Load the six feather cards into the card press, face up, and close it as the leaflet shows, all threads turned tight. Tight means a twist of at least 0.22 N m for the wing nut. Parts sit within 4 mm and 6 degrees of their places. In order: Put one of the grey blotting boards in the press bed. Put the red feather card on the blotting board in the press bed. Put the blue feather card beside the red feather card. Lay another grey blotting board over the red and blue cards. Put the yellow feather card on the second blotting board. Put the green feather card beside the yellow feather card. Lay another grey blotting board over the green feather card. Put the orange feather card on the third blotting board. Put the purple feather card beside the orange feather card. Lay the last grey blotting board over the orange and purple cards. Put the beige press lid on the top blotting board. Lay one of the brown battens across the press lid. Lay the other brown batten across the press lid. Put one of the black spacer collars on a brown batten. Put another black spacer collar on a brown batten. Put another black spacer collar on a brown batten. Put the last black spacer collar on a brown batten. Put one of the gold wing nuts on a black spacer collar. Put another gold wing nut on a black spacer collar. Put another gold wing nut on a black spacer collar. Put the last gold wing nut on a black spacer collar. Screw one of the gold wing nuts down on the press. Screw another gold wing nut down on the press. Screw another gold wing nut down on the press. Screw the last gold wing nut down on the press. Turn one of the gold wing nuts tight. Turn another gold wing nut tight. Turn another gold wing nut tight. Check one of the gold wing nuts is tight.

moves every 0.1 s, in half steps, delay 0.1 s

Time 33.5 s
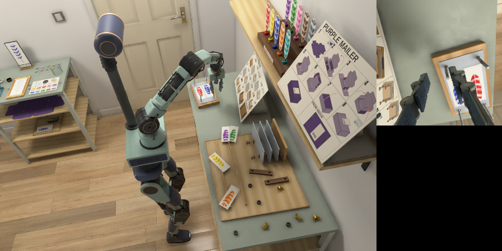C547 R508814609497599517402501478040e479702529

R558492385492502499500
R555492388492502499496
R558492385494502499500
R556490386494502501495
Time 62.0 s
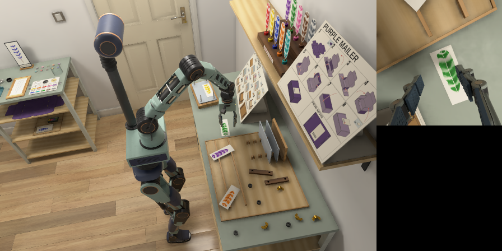C547 R519834554502599490400502504065e479698518

hold
hold
hold
R502524502497500504500
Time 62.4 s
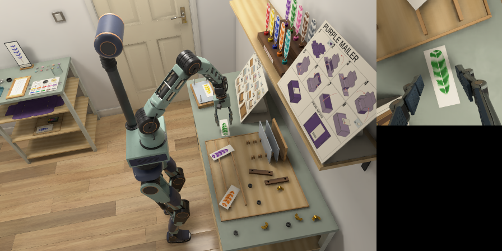C547 R515834556505598481400504495065e476698526

R501546504495500505500
R503554504495500505500
R502546502497500504500
R500526500
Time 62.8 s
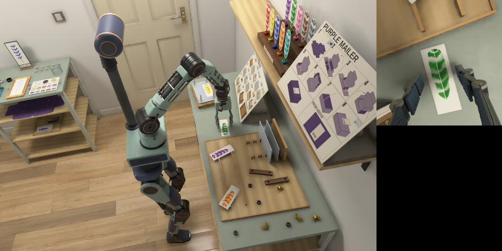C547 R515842557502597478400501495065e481704529

hold
hold
hold
R498506500500500500490
